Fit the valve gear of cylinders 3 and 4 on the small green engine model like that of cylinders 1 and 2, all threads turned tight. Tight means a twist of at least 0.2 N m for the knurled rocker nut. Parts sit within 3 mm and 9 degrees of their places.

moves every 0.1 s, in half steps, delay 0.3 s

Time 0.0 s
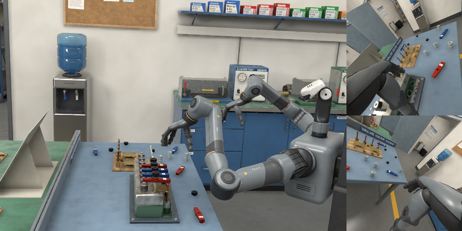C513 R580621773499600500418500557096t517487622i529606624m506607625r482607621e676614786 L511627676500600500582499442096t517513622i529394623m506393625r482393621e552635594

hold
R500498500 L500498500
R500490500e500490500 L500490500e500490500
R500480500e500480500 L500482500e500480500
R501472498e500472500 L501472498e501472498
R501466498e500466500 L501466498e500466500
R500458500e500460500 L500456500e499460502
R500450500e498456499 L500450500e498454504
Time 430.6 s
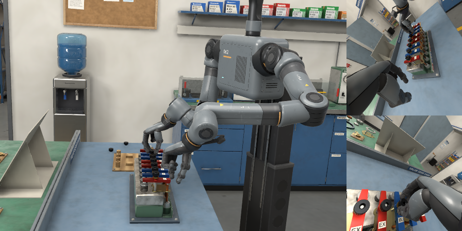C513 R484628660500600501413500550017t517530624i525563625m506562625r486543556e542599728 L506619566487599489566500425013t516474623i525433625m506457574r487460567e611557570

R499504502501498498500t500503500i500499500m500499500
R499504502501496498500t500499500i500501500m500501500
R501504503500488500500t500499500i500502500m500502500
R501502503500450500500t500498500i500502500m500502500e482502558
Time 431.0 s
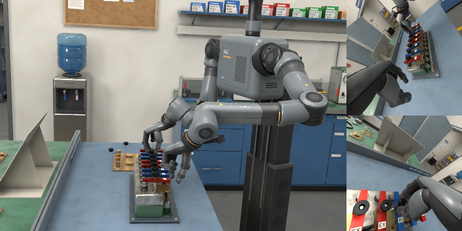C513 R484628660500600501413500550017t517529624i525563625m506562625r486543556e542598728 L506619566487599489566500425013t516474623i525433625m506457574r487460567e611557570

R499498502500412500500t500498500i500502500m500503500
R501496503498394499500t500497500i500503500m500503500
R504496502499392497500i500501500e452470613
R502496501499392497500i500501500m500502500r500499504
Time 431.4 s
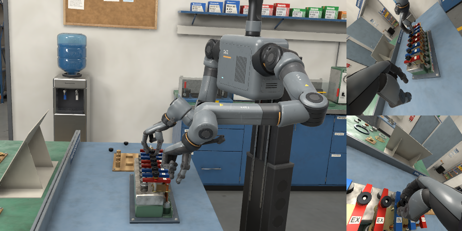C513 R484628660500600501403500525022t517527624i525566625m506564625r486543556e541599734 L506619566487599489566500425013t516474623i525433625m506457574r487460567e611557570

R500494500498390499500t500500499r500499505
R500494500498390499500r500499505e418430584
R500496500498390499500r500499505
R499496502498390499500r500499504
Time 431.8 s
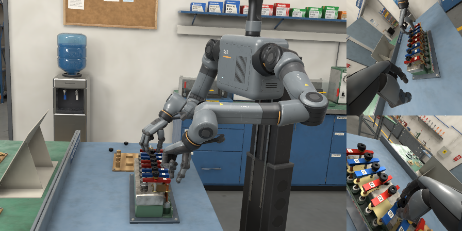C513 R484628661501600502415502447026t517525624i525568625m506567625r487542558e531593757 L506619566487599489566500425013t516474623i525433625m506457574r487460567e611557570

R496496503499390497500t499501500r500499504
R495498502499394497500e403410487
R496498500499396497500
R498496499499394497500
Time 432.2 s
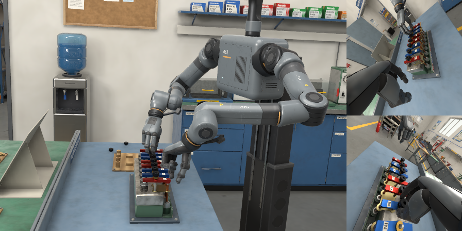C513 R485627661500600502481502402026t517525623i525568625m506568625r487541564e512576771 L506619566487599489566500425013t516474623i525433625m506457574r487460567e611557570

R501496498499396497500
R501496498497432496500
R501496498499474497500
hold
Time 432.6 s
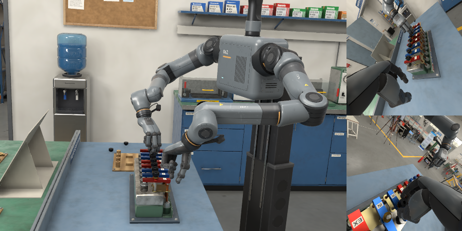C513 R484627661499600501557501418025t517526623i525568625m506568625r487540566e494561764 L506619566488599489566500425013t516474623i525433625m506457574r487460567e611557570

hold
R499500502500500500500r500500501
hold
Rt500504500i500495500m500494500
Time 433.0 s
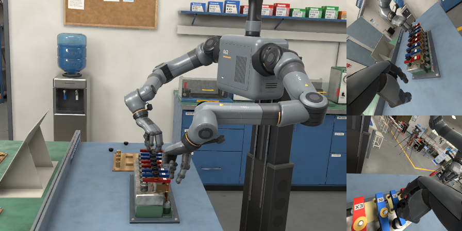C513 R484627661501600500573500431025t517526623i525568625m506568625r487540566e490560758 L506619566487599489566500425013t516474623i525433625m506457574r487460567e611557570

hold
R502500501500504500500t500504500i500495500
R501500503500508500500t500499500i500499500m500498499
R499502502500528500500t501504499i500498499m500497498r500500499
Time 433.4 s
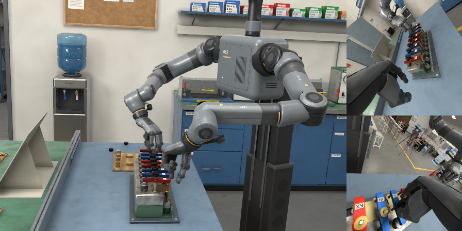C513 R484627661501600500573500432022t517528623i525566625m506565625r487540567e490560758 L506619566487599489566500425013t516474623i525433625m506457574r487460567e611557570

R499502502502562501500t501509498i500496499m500494498r500500497
R499500502502588501500t502512497i500494498m500494497e539512560
R501500503499596502500m500494498r500500497
R502500501499596502500i499493498m500493497r500500497
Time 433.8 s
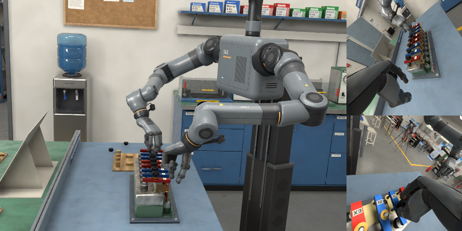C513 R484627661501600501561500421019t516528623i525564625m506564625r487540566e491560760 L506619566487599489566500425013t516474623i525433625m506457574r487460567e611557570

R502500501499598502500m500493498r500500497e580572524
R503500499499598502500r500500497
R502500501499600502500r500500497
R502500501499600502500
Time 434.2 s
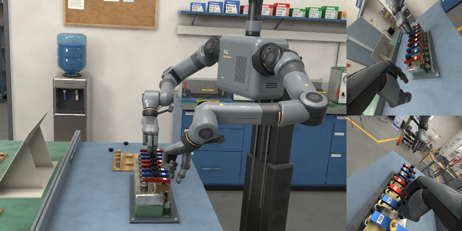C513 R484627661501600502495502400017t517531623i525564625m506564625r487540562e501566770 L506619566487599489566500425013t516474623i525433625m506457574r487460567e611557570

R502500501501598503500r500501498
R500500500502598501500e569564425
R500500500502598501500
R500500500502600501500r500501498
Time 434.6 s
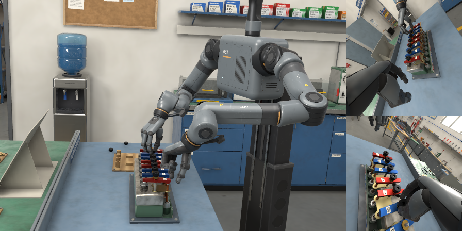C513 R484627661501600500429501430017t517530623i525564625m506563625r487540559e520584767 L506619566488599489566500425013t516474623i525433625m506457574r487460567e611557570

R500500500502598501500e540530397
R500500500502598501500
R500500500502596501500
R502500501502578501500
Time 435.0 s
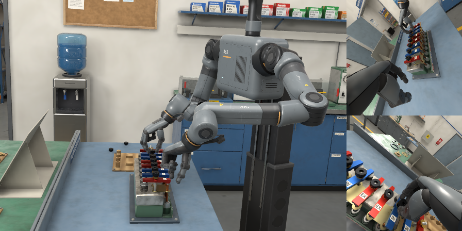C513 R484627660501600500400501496017t517530623i525564625m506563625r487542557e534596749 L506619566487599489566500425013t516474623i525433625m506457574r487460567e611557570

R502500501502540501500
hold
hold
Rt500508498i500495499m500496498r500501500
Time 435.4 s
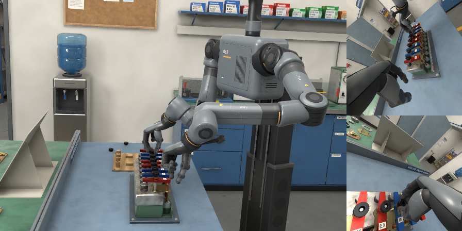C513 R484627660501600500417501556017t517530623i525564625m506563625r487542556e541598728 L506619566488599489566500425013t516474623i525433625m506457574r487460567e611557570

R502500501501498498500t500503499i500498499m500498499
R502500501501494498500t500499500i500501500m500501500r500499500
R502500501500486500500i500501500m500501500r500499500
R502500501500454500500t500498500i500502500m500502500e480502553
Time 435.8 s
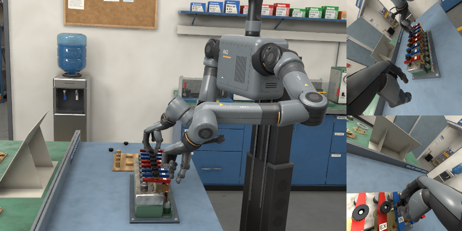C513 R484627660501600500417500556017t517530623i525564625m506563625r486543556e541598726 L506619566487599489566500425013t516474623i525433625m506457574r487460567e611557570

R501500503500422500500t500497500i500502500m500502500
R501500503498406499500m500502500
R501500503498402499500t500499500m500502500r500500501e461478608
R499500502498402499500m500502500r500499504
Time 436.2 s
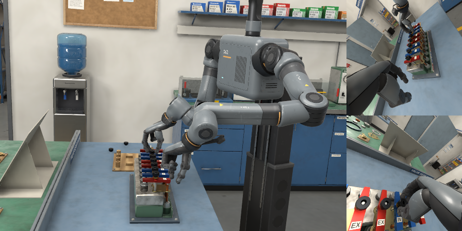C513 R484627660501600501406500535022t517528623i525567625m506565625r487542556e539598731 L506619566487599489566500425013t516474623i525433625m506457574r487460567e611557570

R500498500498402499500r500499505
R500498500498400499500r500499505e439444586
R499498502498402499500r500499505
R499498502499402497500
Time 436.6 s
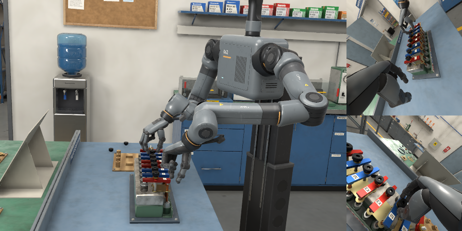C513 R484627661501600501407501463025t517526623i525568625m506567625r487541559e531594753 L506619566487599489566500425013t516474623i525433625m506457574r487460567e611557570

R497498501499402497500r500500503
R496498500498402499500
R496498500498404499500
R496496500499404497500r500500501e419422475
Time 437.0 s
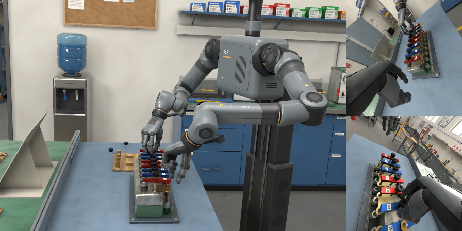C513 R485627661500600502457502410025t517526623i525568625m506568625r487540564e517581769 L506619566487599489566500425013t516474623i525433625m506457574r487460567e611557570

R496496500499404497500
R498498499499404497500
R499498497499408497500
R501496498499442497500
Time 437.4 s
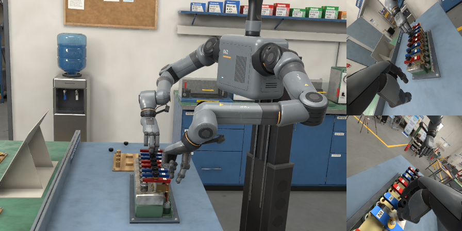C513 R484628661499600501528501404025t517526623i525568625m506568625r487540566e498563769 L506619566487599489566500425013t516474623i525433625m506457574r487460567e611557570

R501496498501478498500
hold
hold
R499500502500502500500t500502501i500497500m500496500r500500501
